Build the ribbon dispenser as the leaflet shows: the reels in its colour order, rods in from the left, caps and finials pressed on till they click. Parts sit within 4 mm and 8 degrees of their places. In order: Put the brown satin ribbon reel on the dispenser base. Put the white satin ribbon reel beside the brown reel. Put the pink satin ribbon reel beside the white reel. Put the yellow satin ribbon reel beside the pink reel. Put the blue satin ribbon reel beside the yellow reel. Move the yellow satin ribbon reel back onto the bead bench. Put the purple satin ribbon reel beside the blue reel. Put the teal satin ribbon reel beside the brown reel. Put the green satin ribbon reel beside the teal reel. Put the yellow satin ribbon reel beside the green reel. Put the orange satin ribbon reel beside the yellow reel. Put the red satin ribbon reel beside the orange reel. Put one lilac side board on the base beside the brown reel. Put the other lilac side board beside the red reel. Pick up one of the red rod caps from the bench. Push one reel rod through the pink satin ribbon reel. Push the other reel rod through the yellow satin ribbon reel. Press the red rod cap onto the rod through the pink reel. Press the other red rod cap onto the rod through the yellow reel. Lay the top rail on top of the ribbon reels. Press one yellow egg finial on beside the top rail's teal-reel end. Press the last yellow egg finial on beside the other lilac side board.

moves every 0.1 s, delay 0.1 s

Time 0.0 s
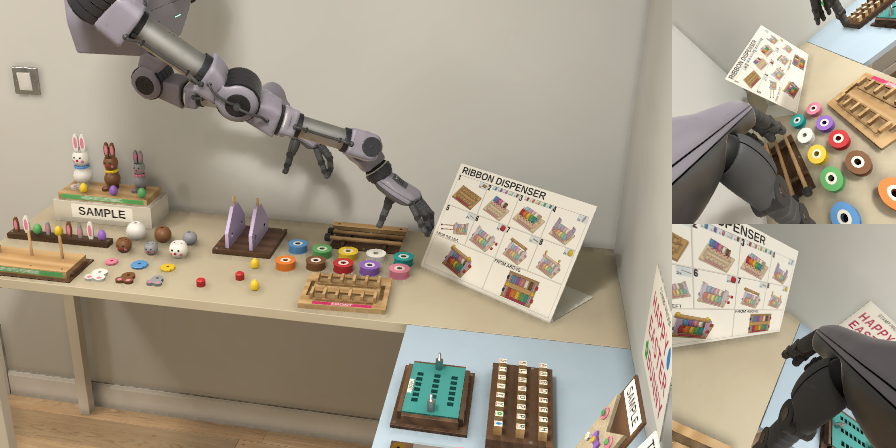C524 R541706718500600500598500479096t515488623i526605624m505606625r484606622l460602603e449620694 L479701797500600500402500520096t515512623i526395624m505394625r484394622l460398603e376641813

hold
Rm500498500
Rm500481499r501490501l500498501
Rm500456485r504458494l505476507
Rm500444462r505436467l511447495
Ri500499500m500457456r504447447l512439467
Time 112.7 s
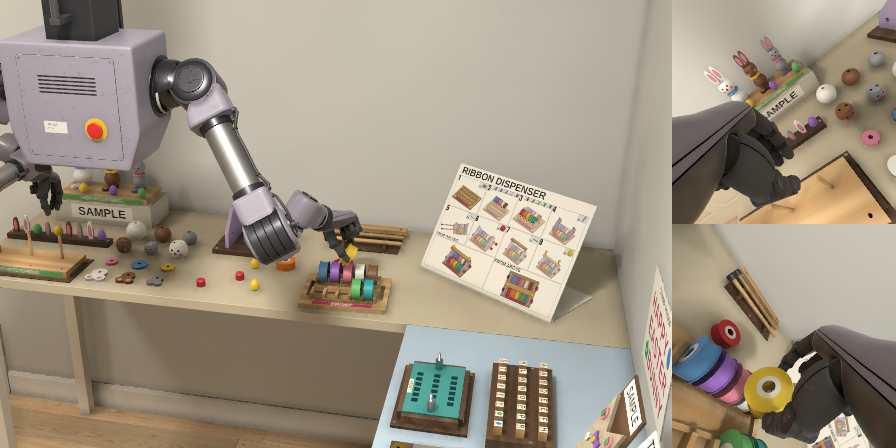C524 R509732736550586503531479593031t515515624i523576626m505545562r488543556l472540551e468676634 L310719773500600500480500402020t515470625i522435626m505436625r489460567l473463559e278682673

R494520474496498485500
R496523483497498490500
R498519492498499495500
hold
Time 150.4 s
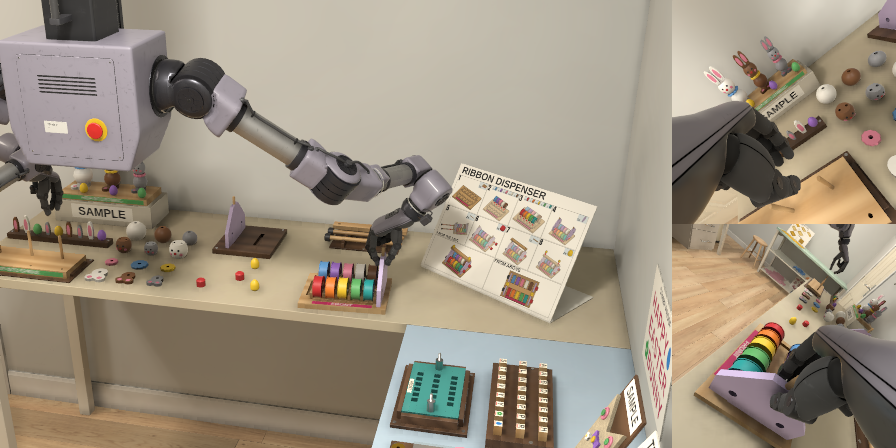C524 R530735731494600499401494512008t515536625i522560626m505559625r488543556l472540551e500663684 L310719773500600500480500402020t515470625i522435626m505436625r489460567l473463559e278682673

Rt500492500i501506500m500507500r500499503l500499502
Rt500489500i501508499m500508500r500498506l501498505
Rt500492500i500505500m500505500r500497507l501498506
Rt500497500i500502500r500498506l500499505
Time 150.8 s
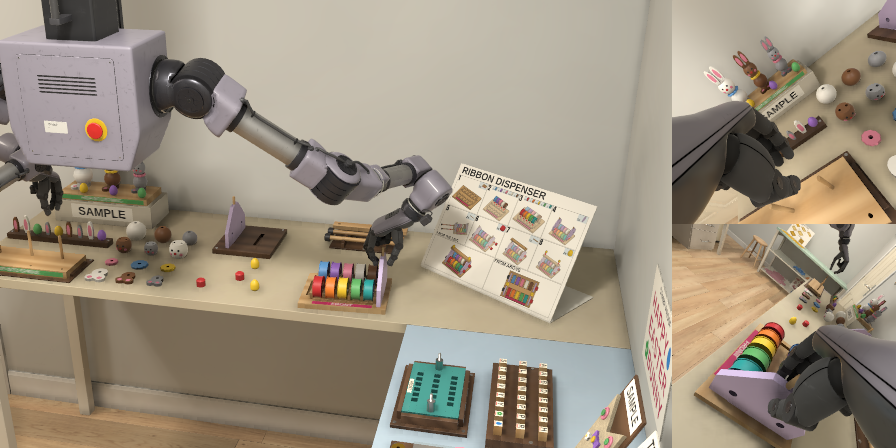C524 R530736731494600499401494512023t515528624i522566625m505567625r488541560l473538554e500663684 L310719773500600500480500402020t515470625i522435626m505436625r489460567l473463559e278682673

Rm500499500r500500504l500500504
Ri500499500r500500503
hold
R500498500
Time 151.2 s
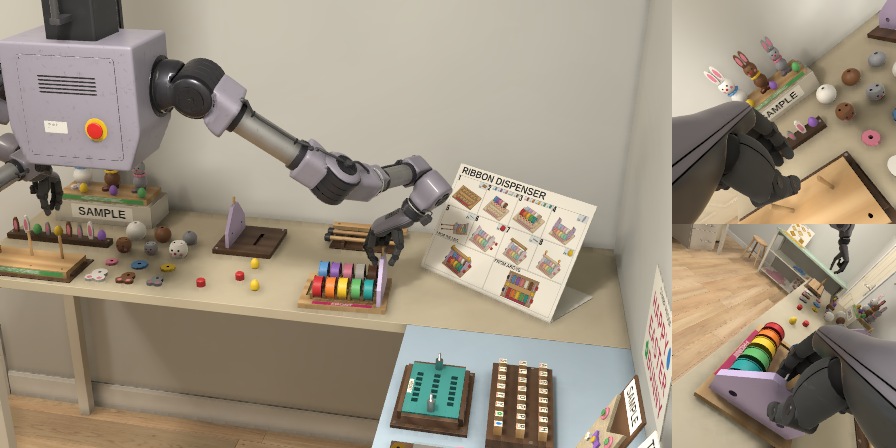C524 R530736731494600499401494512025t515527624i522567626m505566625r489540565l473538559e500663684 L310719773500600500480500402020t515470625i522435626m505436625r489460567l473463559e278682673

R500487500
R500474500
R498461502
R493456506
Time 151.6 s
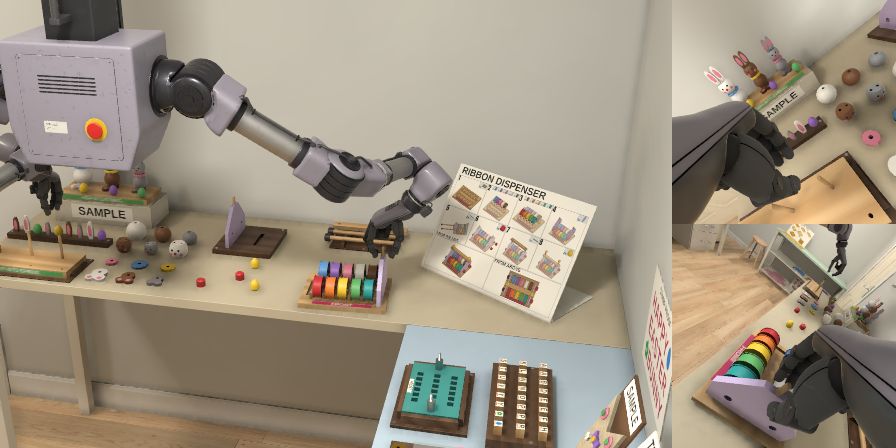C524 R530728732494600499401494512024t515527624i522566626m505566625r489540566l473538559e502661680 L310719773500600500480500402020t515470625i522435626m505436625r489460567l473463559e278682673

R481464515
R468478524
R459490531500501501500
R457496535
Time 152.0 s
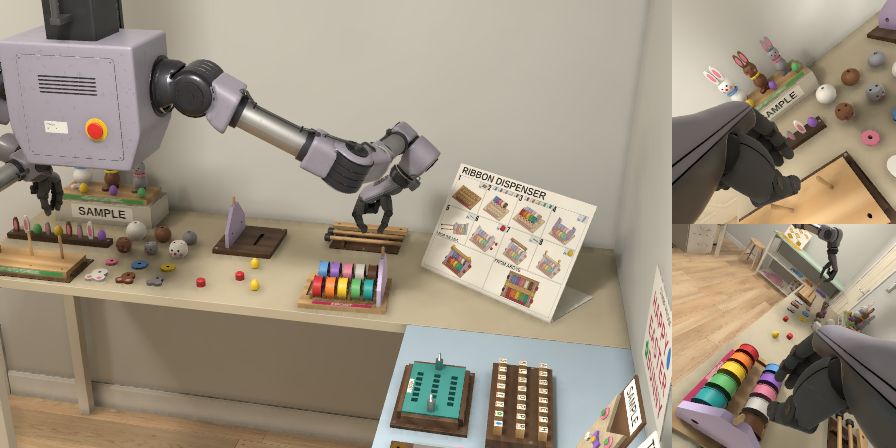C524 R520715739495600499401495512024t515527624i522566626m505566625r489540566l473538559e506653674 L310719773500600500480500402020t515470625i522435626m505436625r489460567l473463559e278682673

R458499535501501500500
R457500535
R457500534
R457500535
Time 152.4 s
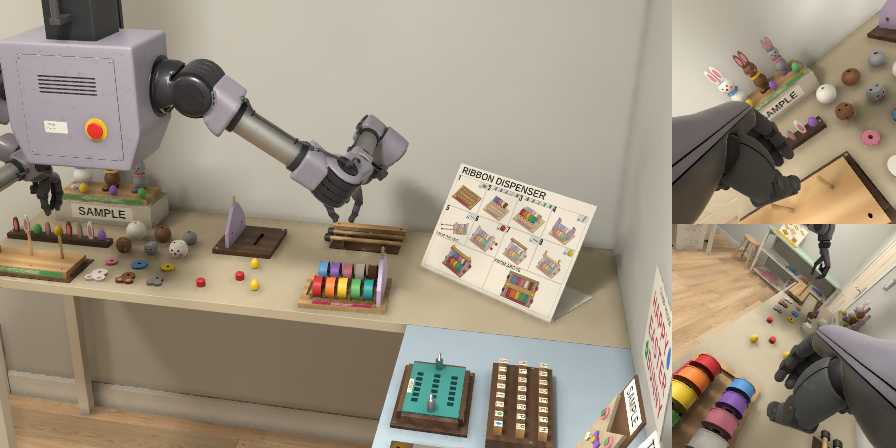C524 R502715753495600500401495513024t515527624i522566626m505566625r489540566l473538559e500663679 L310719773500600500480500402020t515470625i522435626m505436625r489460567l473463559e278682673

R457499535500501499500
R456499535
R457500534
R457500534
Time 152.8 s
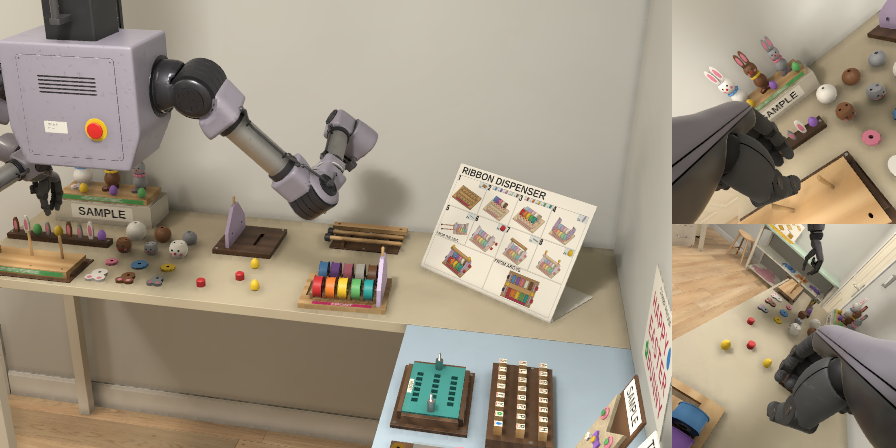C524 R484715768496600499401496514024t515527624i522566626m505566625r489540566l473538559e488676691 L310719773500600500480500402020t515470625i522435626m505436625r489460567l473463559e278682673

R457499535
R457499535501501499500
R457500535
R457500534
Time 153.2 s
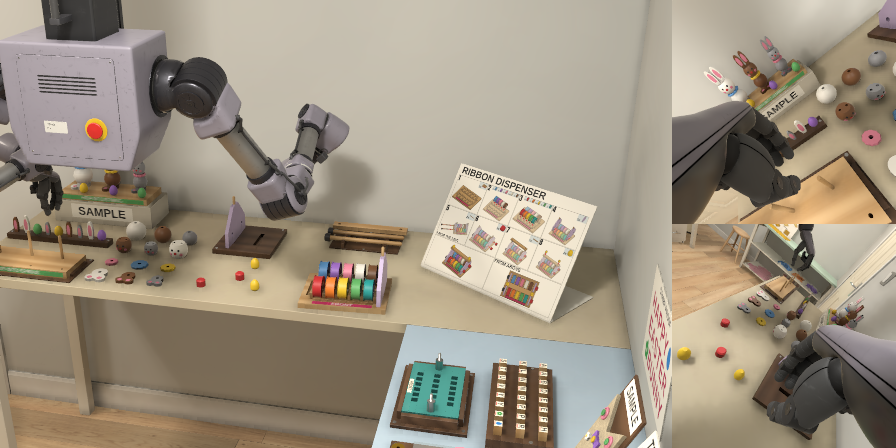C524 R467715782496600500401496514024t515527624i522566626m505566625r489540566l473538559e470684707 L310719773500600500480500402020t515470625i522435626m505436625r489460567l473463559e278682673

R456499535
R457499534500501499500
R457499534
R458500534
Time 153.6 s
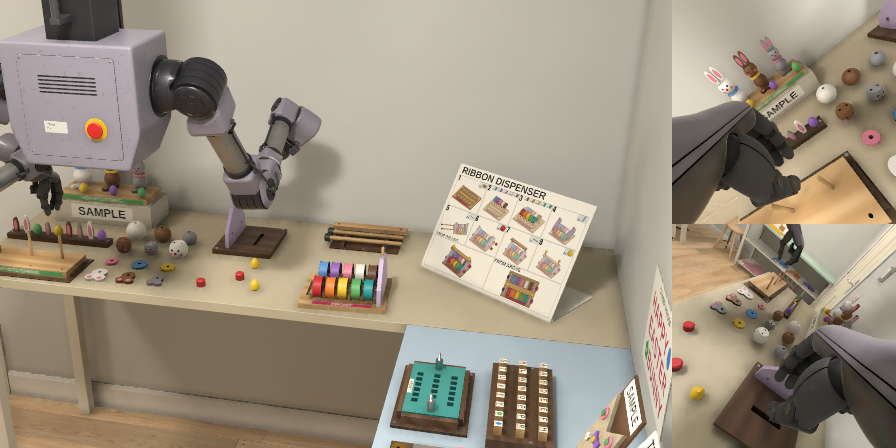C524 R448714797497600500401497515024t515527624i522566626m505566625r489540566l473538559e451685722 L310719773500600500480500402020t515470625i522435626m505436625r489460567l473463559e278682673

R457500535
R459503533501500499500
R466516527501501499500
R474529520
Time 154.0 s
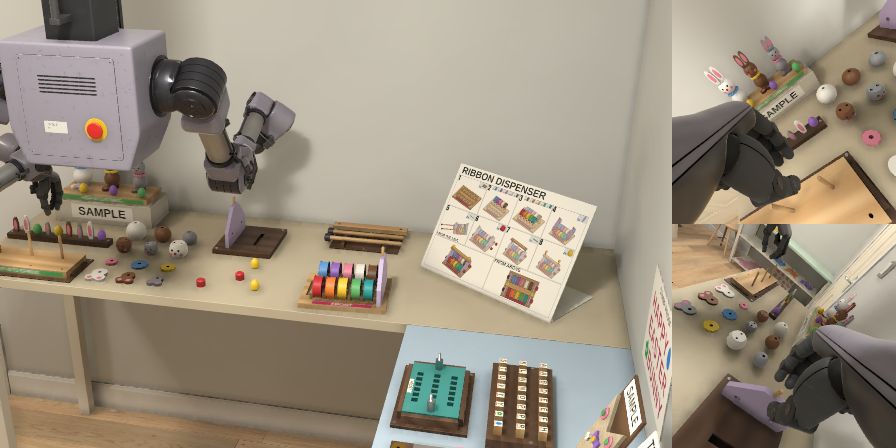C524 R431715811497600500401497515024t515527624i522566626m505566625r489540566l473538559e435679734 L310719773500600500480500402020t515470625i522435626m505436625r489460567l473463559e278682673

R485533511
R494528505
R499517502
hold
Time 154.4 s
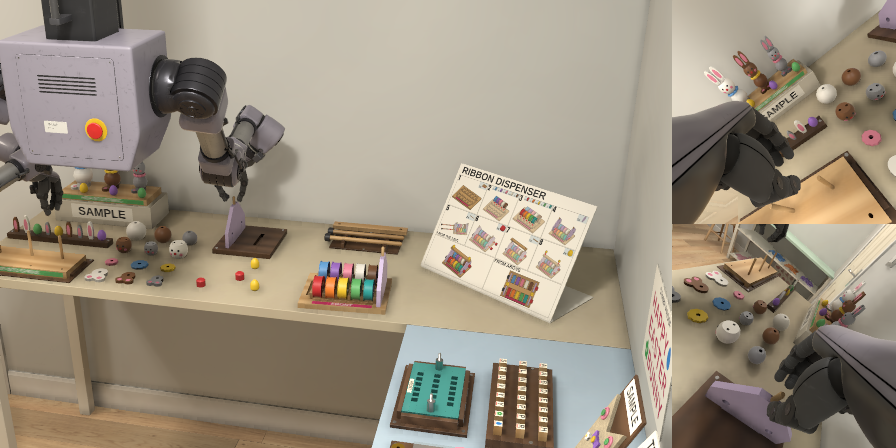C524 R425728815498600500401498516024t515527624i522566626m505566625r489540566l473538559e430676738 L310719773500600500480500402020t515470625i522435626m505436625r489460567l473463559e278682673

R501500500
hold
hold
hold
R500508500
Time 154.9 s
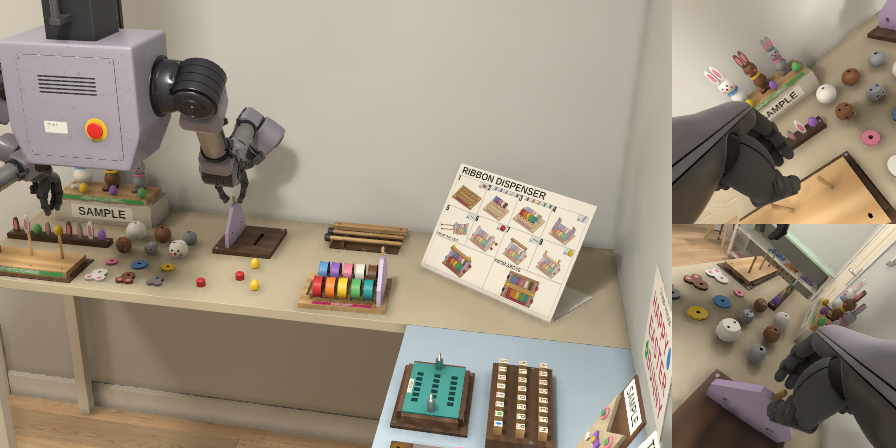C524 R426728815498600501401498516024t515527624i522566626m505566625r489540566l473538559e431676738 L310719773500600500480500402020t515470625i522435626m505436625r489460567l473463559e278682673

R501516500
R501518500
R501514500
R500509500
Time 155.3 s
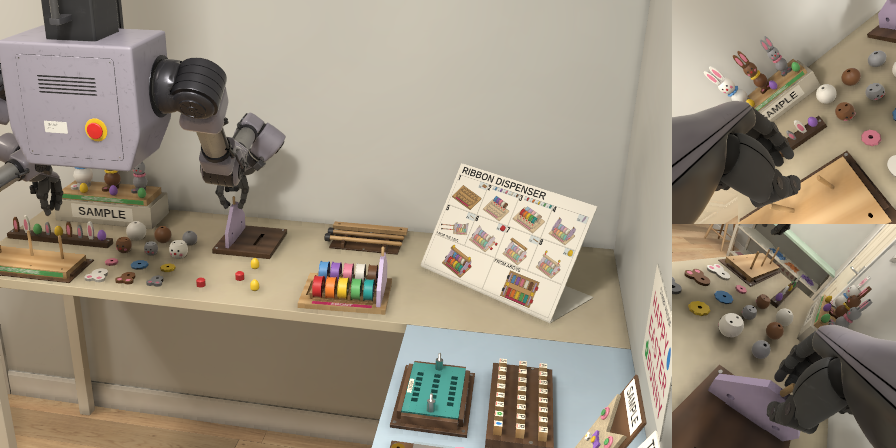C524 R426733815498600500401498516024t515527624i522566626m505566625r489540566l473538559e431676738 L310719773500600500480500402020t515470625i522435626m505436625r489460567l473463559e278682673

hold
hold
hold
Rt500504500i500496500m500497500
Rt500505500i499494500m500495500
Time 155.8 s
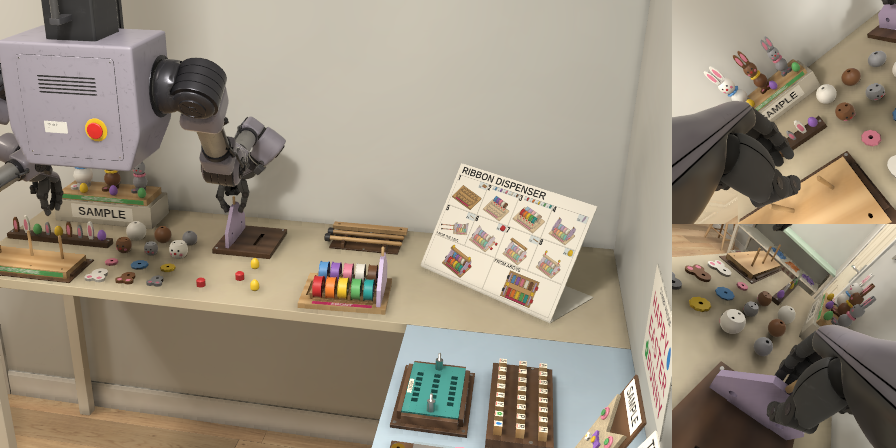C524 R426735815498600501401498516024t515527624i522566626m505566625r489540566l473538559e431676738 L310719773500600500480500402020t515470625i522435626m505436625r489460567l473463559e278682673

Rt500505500
Rt500505500i499494500m500495500
Rt500505500i499494500m500495500
Rt500505500i499494500m500495500
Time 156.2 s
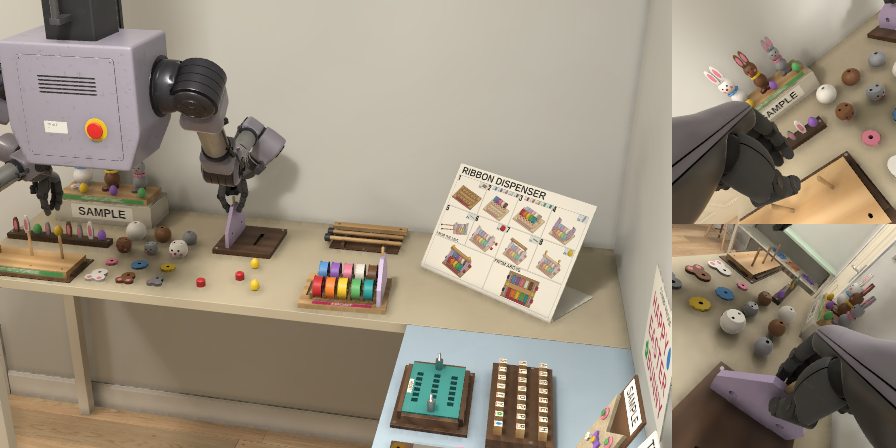C524 R426735815498600501401498516013t515533625i522560626m505561625r489540566l473538559e431676738 L310719773500600500480500402020t515470625i522435626m505436625r489460567l473463559e278682673

Rt500505500i499493500m500495500
Rt500500499i500498499m500495500
Rt501507498i499494498m500498499
Rt502521492i499489495m500493496r500501498l500500498
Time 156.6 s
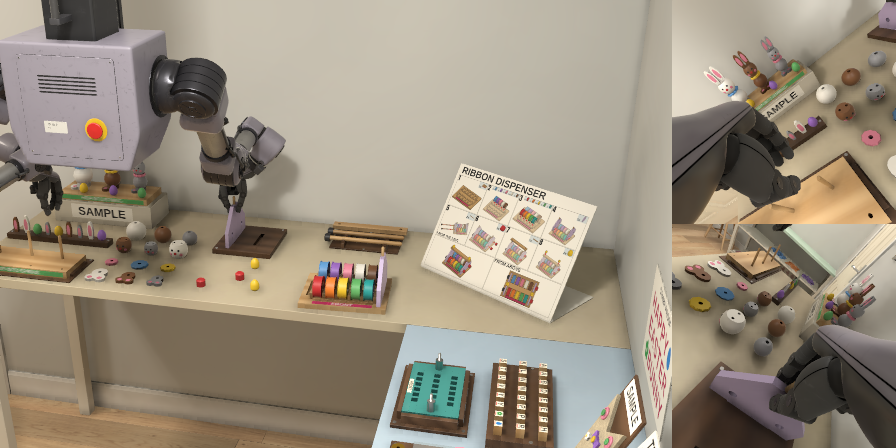C524 R426735815498600501401498516007t515534625i521556627m505556626r489540566l473538559e431676738 L310719773500600500480500402020t515470625i522435626m505436625r489460567l473463559e278682673

Rt504533486i499483493m500489493r500500497
Rt505535483i498481492m500486492l500500497
R502494499r500500497
R504483497i498480491r500500497l500500498
